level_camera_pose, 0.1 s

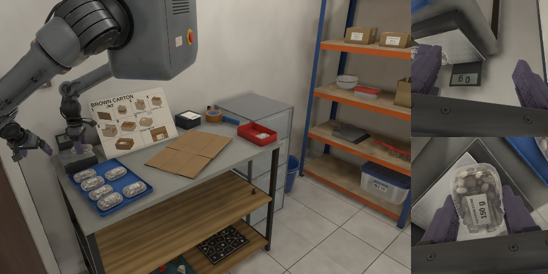R -617 626 1187, 0 100 0, 9 0 -100, 55. L -724 551 1024, -3 82 57, -100 0 -5, 94. Base. Camera 714, -2 44 90, 100 3 0
R346657547500600500509500400055 L319638506497582557400500495094 B500500500

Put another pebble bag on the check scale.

R341661551500600500503500400040
